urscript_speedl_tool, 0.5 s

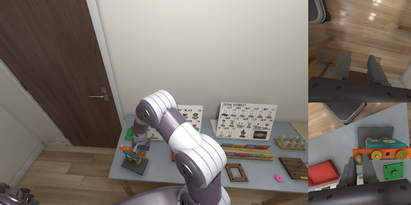R -65 733 361, 1 100 -1, -97 1 22, 18. L -639 860 135, 1 100 0, -100 1 3, 38. Base. Head -17 43. Camera 1739, 0 68 73, 100 0 0

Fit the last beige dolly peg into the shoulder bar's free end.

speedl(in_tool([0.001, 0.000, 0.036, 0.00, 0.00, 0.00]), a=5) # right
rq_move(229) # right
speedl(in_tool([0.000, 0.000, 0.000, 0.00, 0.00, 0.00]), a=5) # left
rq_move(152) # left
set_base([0.000, 0.000, 0.000])
set_head([0.00, 0.00])
